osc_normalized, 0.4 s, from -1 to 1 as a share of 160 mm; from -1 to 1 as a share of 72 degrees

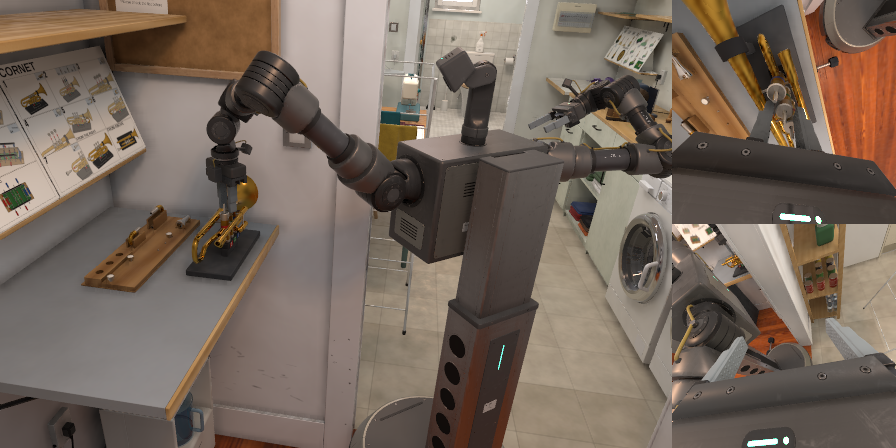R 196 -428 301, 32 81 -49, 87 -46 -18, 110. L 322 560 149, 0 0 -100, -95 -31 0, 28. Base. Camera -888 944 699, 78 -46 -43, -49 -87 5

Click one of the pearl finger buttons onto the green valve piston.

[0.000, 0.000, 0.000, 0.000, 0.000, 0.000, -1.00, 0.002, 0.001, 0.105, 0.000, 0.000, 0.000, 0.34, 0.000, 0.000, 0.000]
